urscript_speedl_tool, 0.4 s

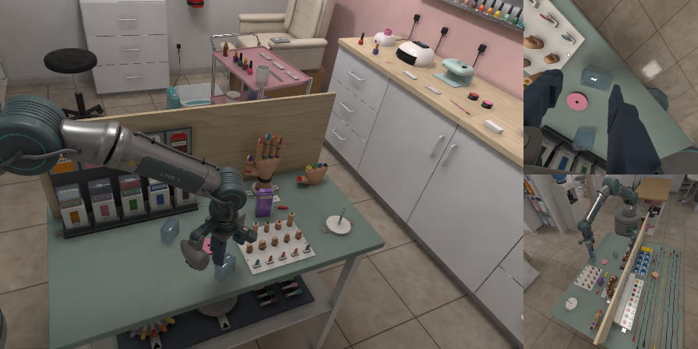R -20 779 598, -3 100 3, -59 0 -81, 71. Base. Camera 878, 7 63 77, 99 -12 0

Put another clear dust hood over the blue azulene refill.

speedl(in_tool([0.005, 0.005, 0.108, 0.00, 0.02, -0.02]), a=5)
rq_move(54)
set_base([0.000, 0.000, 0.000])
